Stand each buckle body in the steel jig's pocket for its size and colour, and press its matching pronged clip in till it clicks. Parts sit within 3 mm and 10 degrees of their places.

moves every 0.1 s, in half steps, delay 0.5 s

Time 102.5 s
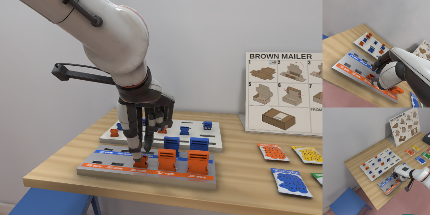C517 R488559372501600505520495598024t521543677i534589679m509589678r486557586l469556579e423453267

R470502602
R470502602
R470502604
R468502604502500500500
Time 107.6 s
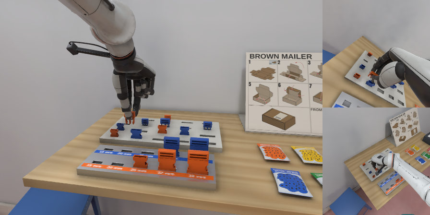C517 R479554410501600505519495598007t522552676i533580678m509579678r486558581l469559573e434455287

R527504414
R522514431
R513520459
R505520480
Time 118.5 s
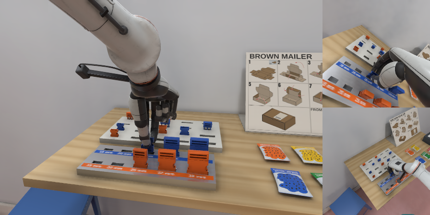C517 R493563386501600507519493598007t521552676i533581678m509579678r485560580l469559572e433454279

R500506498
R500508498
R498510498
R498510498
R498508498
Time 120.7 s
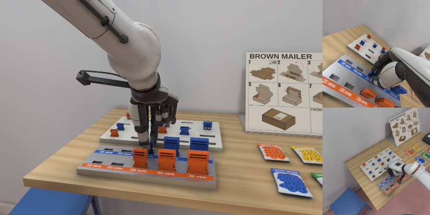C517 R493565386501600507517493598019t521546677i533586678m509586678r486560582l469558575e433454279

R524500602498502500500r500500503l501500502
R524504602l501500502
R524506600500502500500l501499501
R522510598
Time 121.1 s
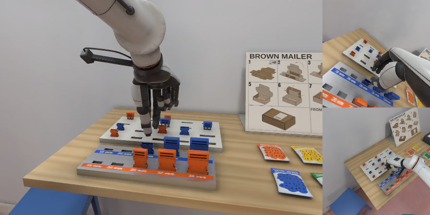C517 R495555396501600506517494598022t521545677i533588678m509589678r486557590l469556581e437455285

R521516587
R514520561
R508522533
R505514514
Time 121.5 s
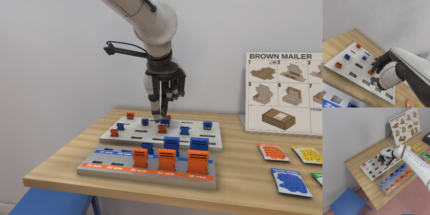C517 R501555418500600503519497598023t521545677i534588678m509589678r486557594l470556584e447462303

R502508504
hold
R498500496
hold
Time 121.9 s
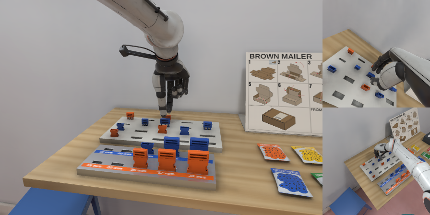C517 R505559434500600502519498598023t521545677i534588678m509589678r486557594l470555585e452470315

hold
hold
hold
hold
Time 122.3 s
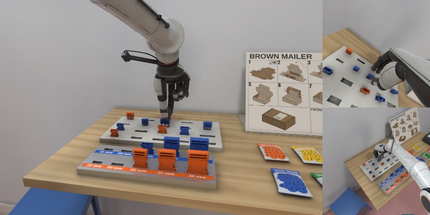C517 R506561435501600503519497598023t521545677i534588678m509589678r486557594l470555585e452471315

hold
R498496498
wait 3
R500508498
R500516498
R498522498
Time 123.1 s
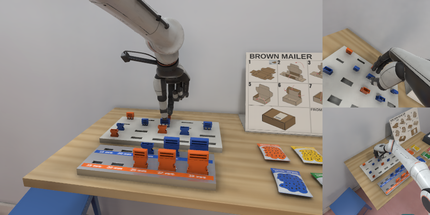C517 R506561435501600504519496598023t521545677i534588678m509589678r486557594l470555585e452470315

R498520498t500502500i500498500m500497500
R498516498t500505500i500496500m500495500
R500510498i500496500m500495500
Rt500504500i500495500m500494500
Rt500504500i500495500m500494500
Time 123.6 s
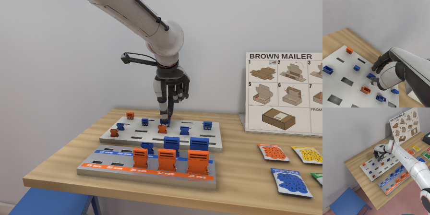C517 R506563435501600503519496598023t521545677i534588678m509589678r486557594l470555585e453471315

R498498500t500504500i500495500m500494500
Rt500499500i500495500m500499500
Rt500503499i500499500m499498499
Rt501509497i499498499m499496498r500501497l500501498
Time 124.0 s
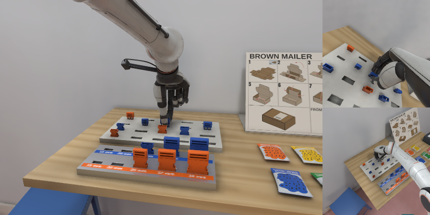C517 R506567435501600503519496598014t521549677i534585678m509584678r486557594l470555585e453472316

Rt501514496i499497498m499494497r500500496l501500496
Rt501514496i499495498r500500496l501501496
R500496498m500494497r500500496l501501496
R500484498r500500496l501501496
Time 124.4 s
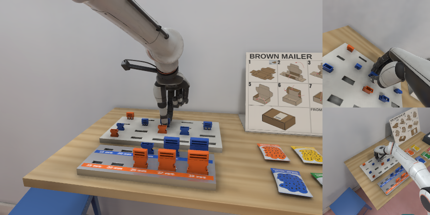C517 R506567435501600504519496598009t521549677i534579678m509580679r486557594l470555585e453472316

R498468494r500500496
R493454478i499494498r500501496l500501497
R489450455r500501496l500501497
R482452429
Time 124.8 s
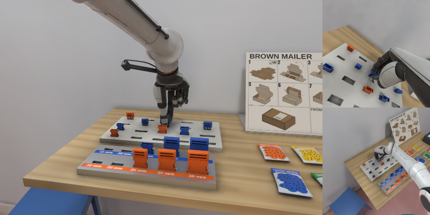C517 R506567435501600503519496598007t521552676i534580678m509579678r486557590l470556581e453472316

R478464408r499501497l500501497
R474474400
R472480398498498502500
R472484396r500502498l500501499
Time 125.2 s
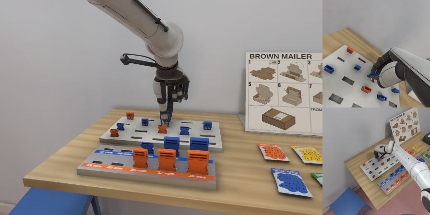C517 R505560432501600504519496598007t521552676i534580678m509579678r486557585l470557576e450467311

R474490398
R477498412
R482508433r499502499
R490516459
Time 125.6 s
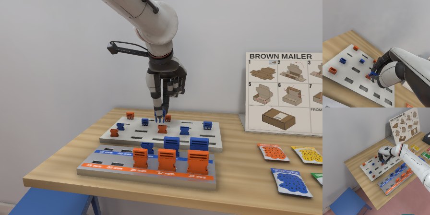C517 R500553413501600505519495598007t521552676i534580678m509579678r486558581l469559573e441458293

R495520480
R498516492
R500508498
R500502500
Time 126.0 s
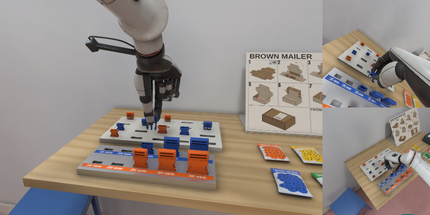C517 R494552393501600506519494598007t521552676i534580678m509579678r486560580l469560572e432454279

hold
hold
hold
hold
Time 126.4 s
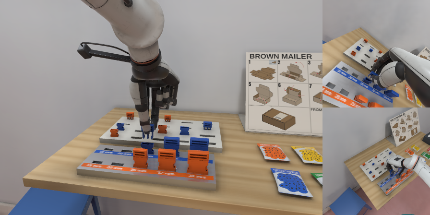C517 R493555389500600504519496598007t521552676i534580678m509579678r485561579l469560572e432454279

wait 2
R500500496
R498500492
R499500490500498500500
R499498490
R499500490500498500500
R498504492
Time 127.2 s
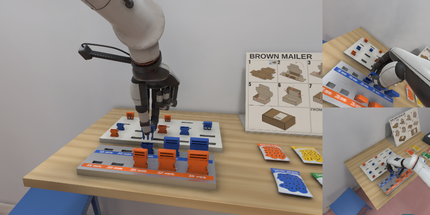C517 R493556389500600504519496598007t521552676i534580678m509579678r485561579l469560572e432454279

R500506496
R500508498
R500508498
R498510498
